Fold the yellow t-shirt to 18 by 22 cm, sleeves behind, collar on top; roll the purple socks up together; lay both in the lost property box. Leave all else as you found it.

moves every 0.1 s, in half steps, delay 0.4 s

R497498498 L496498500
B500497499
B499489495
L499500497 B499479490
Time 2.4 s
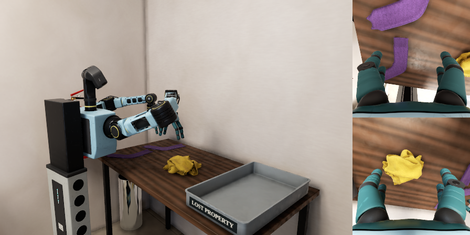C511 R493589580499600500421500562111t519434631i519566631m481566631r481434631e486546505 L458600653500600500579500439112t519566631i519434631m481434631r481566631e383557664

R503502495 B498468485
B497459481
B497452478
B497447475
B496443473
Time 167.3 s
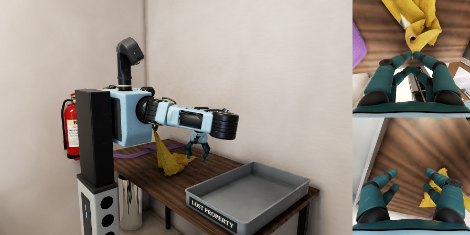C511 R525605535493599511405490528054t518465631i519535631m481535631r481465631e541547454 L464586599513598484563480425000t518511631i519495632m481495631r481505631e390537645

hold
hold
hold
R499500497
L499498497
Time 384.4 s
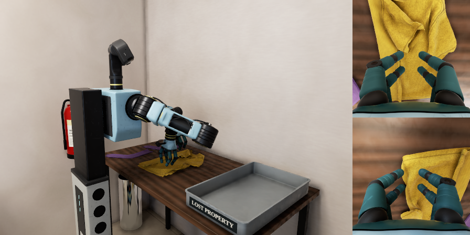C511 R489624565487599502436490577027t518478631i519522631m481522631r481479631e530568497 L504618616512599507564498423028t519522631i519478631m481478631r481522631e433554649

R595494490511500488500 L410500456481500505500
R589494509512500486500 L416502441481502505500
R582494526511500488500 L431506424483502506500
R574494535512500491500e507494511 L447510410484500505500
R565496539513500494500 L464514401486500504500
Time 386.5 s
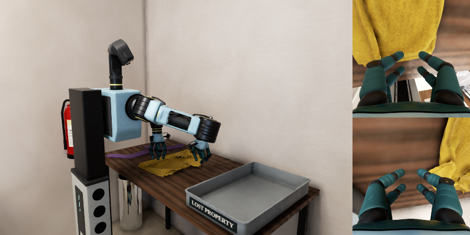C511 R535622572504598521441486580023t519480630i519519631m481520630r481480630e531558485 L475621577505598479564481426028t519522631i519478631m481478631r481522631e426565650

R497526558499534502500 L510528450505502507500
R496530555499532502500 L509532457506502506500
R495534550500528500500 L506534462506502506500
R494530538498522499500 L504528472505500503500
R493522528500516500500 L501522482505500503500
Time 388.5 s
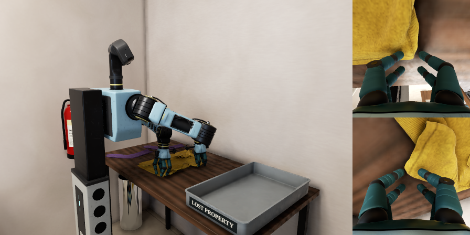C511 R537636593509599514482488598025t518479631i519521631m481521631r481479631e530568510 L480636557494599486565493424028t519522631i519478631m481478631r481522631e443572629

R498502499 L497500501
R497504501 L497504501
R497506501 L497506501
R497508501503498499500 L497508501
R496508500 L497508501
R497508498 L497508501
R497506498
R497498501 L498498499i500500501
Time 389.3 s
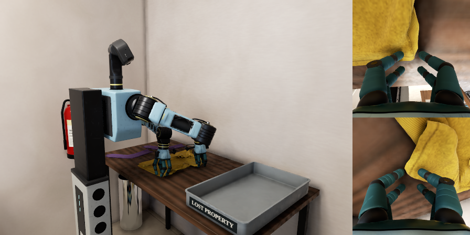C511 R537637593509599514482488598025t518479631i519521631m481521631r481479631e530569510 L480637557494599485565493424028t519522631i519478631m481478631r481522631e443572629

hold
hold
Rt500499500 L497500501i500500501
hold
hold
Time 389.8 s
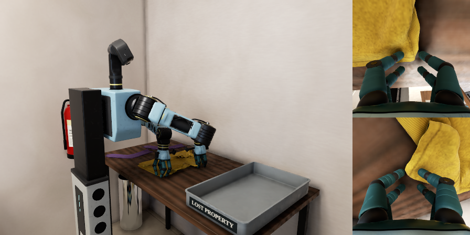C511 R536638593509598515481487597024t518480631i519521631m481521631r481479631e530569510 L480638557494599486565493424028t519522631i519478630m481478631r481522631e443572629

Rt500505500i500494500m500495500r500505500 Lt500494500i500505500m500505500r500495500
hold
Rt500505500i500494500m500495500r500506500 Lt500494500i500506500m500505500r500495500
Rt500506500i500494500m500495500r500506500 Lt500494500i500505500m500505500r500494500
R498502499t500506500i500494500m500495500r500506500 Lt500494500i500505500m500505500r500495500
R497504501t500506500i500494500m500495500r500506500 L498502499t500494500i500505500m500505500r500495500
R497504501t500506500i500494500m500495500r500506500 Lt500494500i500505500m500505500r500494500
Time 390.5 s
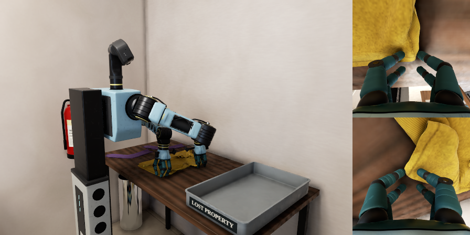C511 R536638593509598515481487597019t518482631i519518632m481518631r481482631e530569510 L480637557494599486565493424021t519518631i519481631m481481631r481519631e443572629

R497506501t500505500i500494500m500495500r500506500 Lt500494500i500505500m500505500r500495500
Rt500505500i500494500m500495500r500506500 L497502501t500494500i500505500m500505500r500494500
Rt500505500i500493499m500495500r500506500 Lt500494500i500505500m500505500r500494500
R499504502t500506500i500492499m500495500r500506500 L497504501t500493499i500505500m500505500r500494500
Rt500501499i500496498m500494499r500506499 Lt500497499i500501500m500505500r500494500
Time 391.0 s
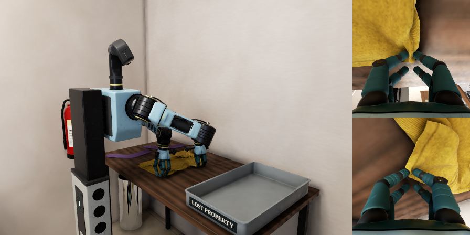C511 R536638593509598515481487597003t518490631i519510632m481511631r481490631e530569510 L480638557494599485565493424006t519510632i519487631m481487631r481512631e443573629

Rm500493499 L497504501m500506499r500494499
Rt500506498i500489496m500493497r500508497 Lm500507499r500494499
R497502501t500513495i500481491m500484492r500517491 L497502501500500500500t500493497i500507497m500507496r500493496
R497502501t500518492i500473486m500476486r500525485 Lt500487494i500516493m500516492r500484491
R499504502t500520490i500470483m500474484r500527483 Lt500482491i500524488m500524486r500476485
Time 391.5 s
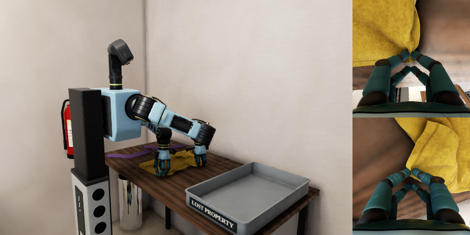C511 R537638593508599515481487597000t518493632i519509634m481508632r481495633e530569510 L480637557494599486565493424000t519506633i519489632m481492632r481506632e443572629

L497502501t500480489i500526486m500525484r500474484
hold
hold
L497504501m500524485
R498504503
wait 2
L496502502
hold
R498502503
L497504501
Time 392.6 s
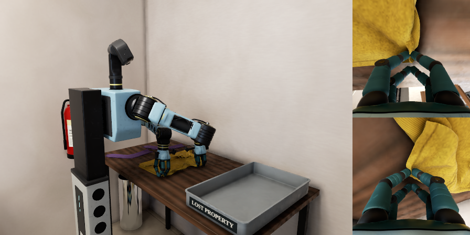C511 R536638593508599515481487597000t518493632i519508633m481506632r481496632e530569510 L480638557495599486565493424000t519505632i519490631m481494631r481504632e443572629

R498504503
hold
hold
hold
hold
L496502502
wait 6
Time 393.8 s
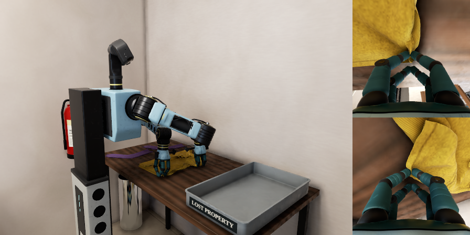C511 R536638594508599515481487597000t518493632i519508633m481506632r481496632e530569510 L480638557495599486565493424000t519505632i519490631m481494631r481504632e443572629

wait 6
R504498498498498499500 L497502501
R509492496498492499500 L497498501
R518484492501486498500 L498496499
R525476489501482498500 L498492499499500502500
R528472486501478498500t500517491i500474485m500478487r500523486 L498488496
R530472487501476498500t500513494i500481490m500485492r500516491 L498488496
R531474490501472498500t500511495i500483492m500487493r500514493 L498488496
R532476493502470497500 L497488498498500499500
R532476495503468495500 L495488497
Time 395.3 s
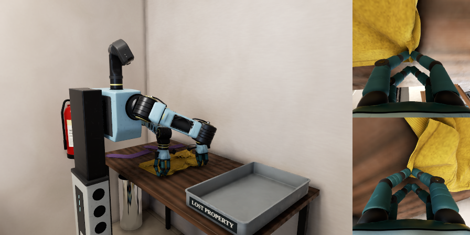C511 R539636593508598515474487596000t518493632i519508633m481506632r481496632e530568509 L480637557494599486565493424000t519505632i519490631m481494631r481504632e443572629

R534478496503468495500 L495488497497500498500
R534480496503468495500 L495490497
R534482496503470495500 L495490497498500496500
R526484499500474496500 L495492497
R519488499500480496500 L495494497
